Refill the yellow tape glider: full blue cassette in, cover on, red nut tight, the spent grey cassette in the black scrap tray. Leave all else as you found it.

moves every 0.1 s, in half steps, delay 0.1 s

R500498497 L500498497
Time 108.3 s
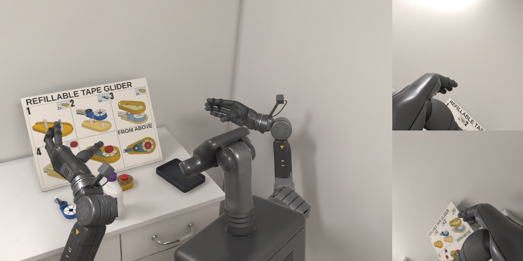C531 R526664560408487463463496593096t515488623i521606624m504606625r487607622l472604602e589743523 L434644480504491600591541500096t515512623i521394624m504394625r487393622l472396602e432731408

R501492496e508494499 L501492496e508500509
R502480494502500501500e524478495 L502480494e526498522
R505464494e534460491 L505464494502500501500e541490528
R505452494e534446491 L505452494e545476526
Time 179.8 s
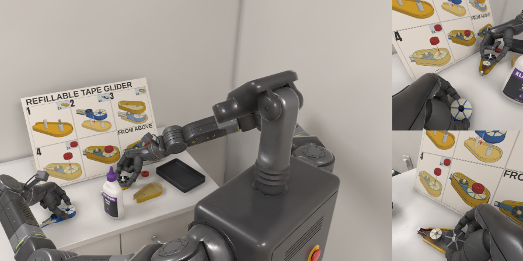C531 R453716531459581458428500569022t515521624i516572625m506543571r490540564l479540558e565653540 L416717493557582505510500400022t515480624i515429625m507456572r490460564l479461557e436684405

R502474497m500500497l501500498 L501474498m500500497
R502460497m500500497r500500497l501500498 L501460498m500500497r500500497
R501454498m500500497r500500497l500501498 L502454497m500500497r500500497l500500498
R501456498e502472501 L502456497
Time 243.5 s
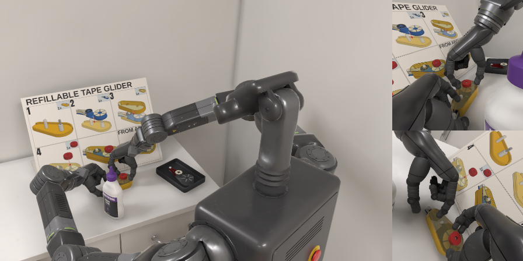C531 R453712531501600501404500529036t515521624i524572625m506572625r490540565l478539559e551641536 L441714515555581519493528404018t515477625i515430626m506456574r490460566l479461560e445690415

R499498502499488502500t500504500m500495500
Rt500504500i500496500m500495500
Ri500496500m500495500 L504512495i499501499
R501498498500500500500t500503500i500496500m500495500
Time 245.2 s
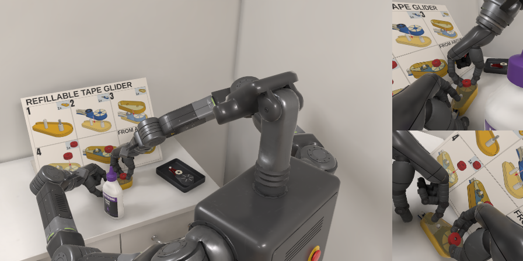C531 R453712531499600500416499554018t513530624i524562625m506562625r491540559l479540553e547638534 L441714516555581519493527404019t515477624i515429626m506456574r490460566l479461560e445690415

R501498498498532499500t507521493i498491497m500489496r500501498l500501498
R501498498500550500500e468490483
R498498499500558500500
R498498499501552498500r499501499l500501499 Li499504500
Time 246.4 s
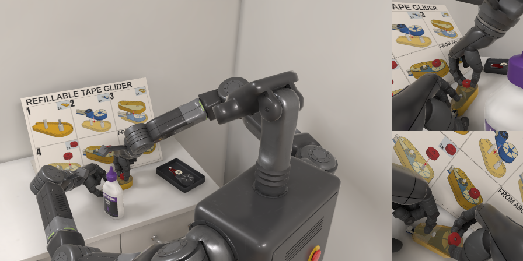C531 R453712531500600500459500591018t512529624i523562625m507562625r490543555l478542551e534637527 L441714516555581519493528404019t515477624i514429626m506456574r490460566l479461560e445690415

R500498500500552500500 Li501506499
R501498498500532500500
Rt512522493m498488495
R500498500
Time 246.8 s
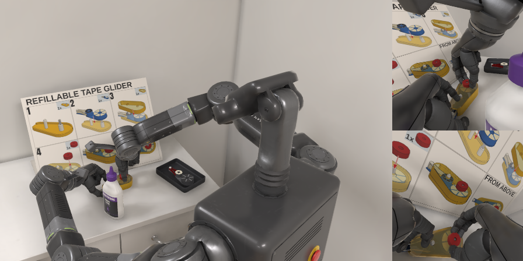C531 R453712531500600500487500599017t511529624i523561625m507561625r490543555l478542551e530638524 L441714516555581519493528404019t515477624i515429625m506456574r490460566l479461560e445690415

Rt513522492m499490495
Rt508514497i499495499m500495498
Rt501502500i500499500m501500500
R500496500500500500500t499499500i500501500m501502500
R500494500t500499500i500501500m500502500
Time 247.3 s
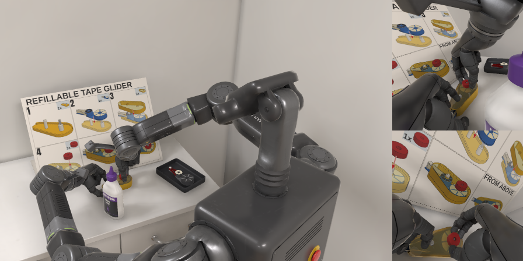C531 R453712531500600500488500599018t512528624i524562625m506560625r490543555l478542551e529638524 L441714516555581519493527404019t515477624i515430625m506456574r490460566l479461560e445690415

R500488500t501498500i500502500m500502500 L505510496
R501474498t501498500i500503500m500503500 L505508496i500505499
R504462501502498501500t501497500i500504500m500504500 L504500495
R512456504501494506500t502493500i500509500m500511500r500498504l500498504 L499482492494498501500
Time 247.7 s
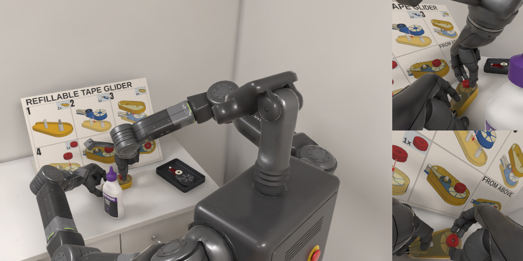C531 R452709531500600500488500599023t511526624i524564625m506563625r490543555l478542551e530637524 L441714516555581519493527404018t515477624i515430625m506456574r490460566l479461560e445690415

R518458509498490509500t503488500i500514500m500515500l500499503 L482454484493492500500t499505500i499499500
R526466512496486515500t503484500i500518500m500518500r500498507l501498506 L454422471488482499500t499510500i499488501
R532472517496480519500t502483500i500519500m500518500l500499503 L430408453482472497500t500515500i500481501
R538476519494478521500t501487500m500514500r500500502l500500503 L420410433479464494500t500515500i500481501
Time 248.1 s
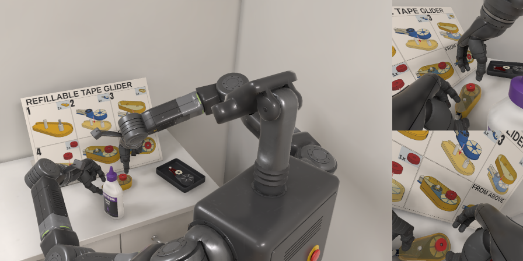C531 R455701533494600499481500598049t514515624i524578625m506578625r490541560l478541554e538632528 L436706512554582518499522402022t515481625i515430625m506456574r490460566l479461560e442688412

R538476519493476520500r500500502l500500502 L426426419478462493500i500488500
R538478519492476521500r500500502 L434444408477462490500
R537478520492476521500i500501500 L449462412480468490500
R537478520493478520500r500500502l500500501 L468478429486476492500
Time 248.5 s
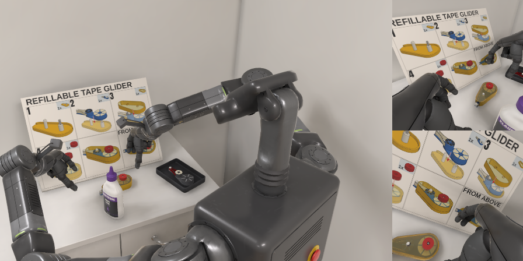C531 R462697537480598492465500593075t515502624i524591625m506592625r490541564l478540558e556631536 L421690497553583520526506404046t515495625i515411626m506456574r490460566l479461560e432681399

R534478521491478518500 L485490456491486496500
R536480522488476519500 L496496479
R536480522488476519500r500499501
R534480521488478519500l501499501 L503498500500500500500
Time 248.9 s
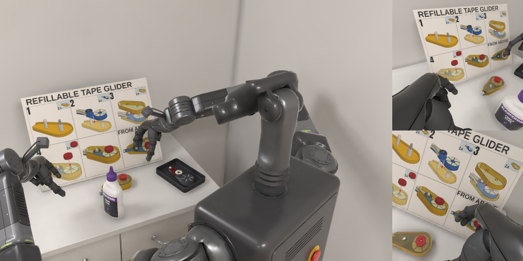C531 R469692541469593482449500586075t515501624i524591625m506592625r490541565l478540559e575634540 L416687486554582520538498407047t515496625i515411626m506456574r490460566l479461560e430681390

R530482517489482514500
R523486512492486511500
R514490505494490508500
R506494502
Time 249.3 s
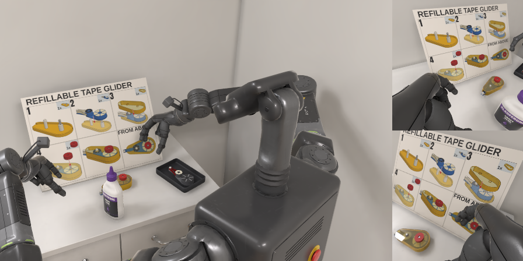C531 R475689545462588470438500579075t515501624i524591625m506592625r490540566l479539560e587637540 L416687486554582520538498408047t515496625i515411626m506456574r490460566l479461560e430681390

hold
hold
hold
hold
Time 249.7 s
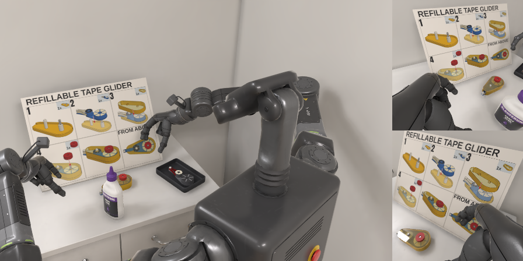C531 R475688545461586468436500577075t515501624i524591625m506592625r490540566l479539560e589638540 L416688486554582520538498408047t515496625i515411626m506456574r490460566l479461560e430681390

hold
hold
hold
hold
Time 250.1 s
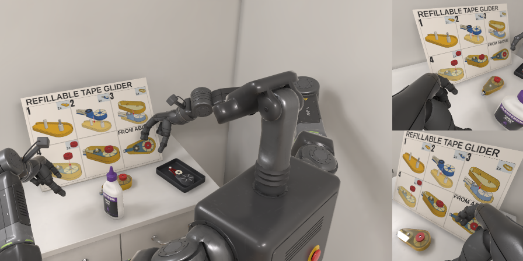C531 R475688545461587468436500577075t515501624i524591625m506592625r490540566l479539560e589638540 L416687486554582520538498407047t515496625i515411626m506456574r490460566l479461560e430681390

hold
hold
hold
hold
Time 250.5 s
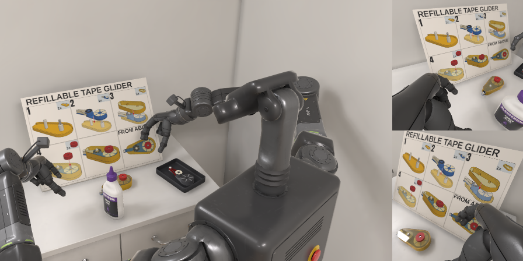C531 R475688545461587468436500577075t515501624i524591625m506592625r490540566l479539560e589638540 L416687486554582520538498407047t515496625i515411626m506456574r490460566l479461560e430681390

done
